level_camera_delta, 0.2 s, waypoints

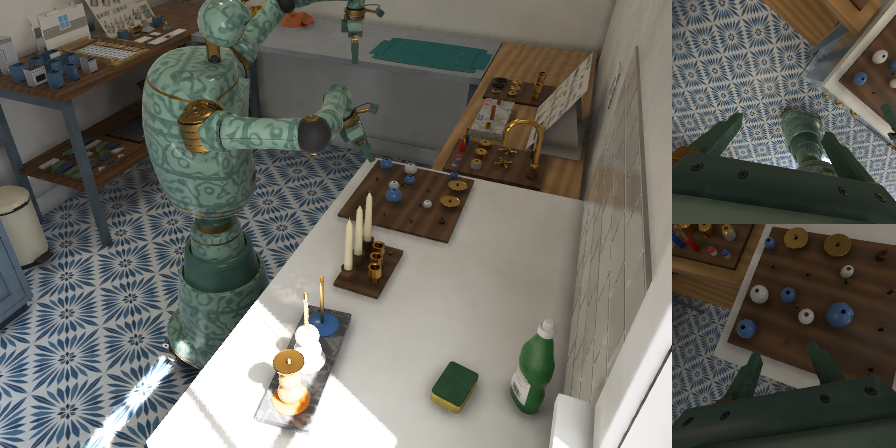R 108 826 1529, 50 86 7, 12 1 -99, 63. L 67 632 1869, 1 100 0, 0 0 -100, 110. Base. Camera 945, 0 59 81, 100 -1 0

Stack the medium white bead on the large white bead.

R500500500 L500500499 B521509502
